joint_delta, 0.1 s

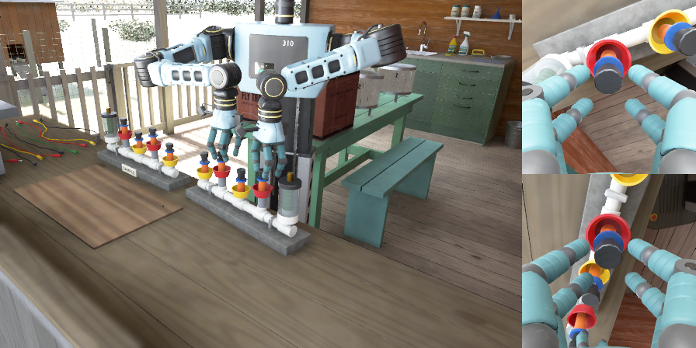R joints 75 29 -81 107 -102 96 87, 419 -61 1057, -1 -1 -100, -98 19 1, 34, tips 19 -25 131, 19 25 131, -19 25 131, -19 -24 131. L joints 103 26 -113 93 -79 72 -76, 489 87 1057, 1 -1 -100, -75 -67 0, 34, tips 19 25 131, 19 -25 131, -19 -25 131, -19 25 131. Torso joints 833. Base. Camera 1413 355 1465, -88 -27 -40, -31 95 3

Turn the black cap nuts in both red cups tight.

R506493496498504494405501t500500500i500501500m500500500r500499500 L514503487514508496595499t500501499i500500500m500500500r500500500 B500500500
